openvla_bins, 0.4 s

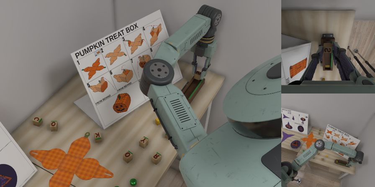R 234 -88 1469, -4 77 64, 86 35 -37, 27. Base. Camera 1021, 0 -72 -69

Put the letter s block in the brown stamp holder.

127 128 129 128 128 128 46 128 128 128
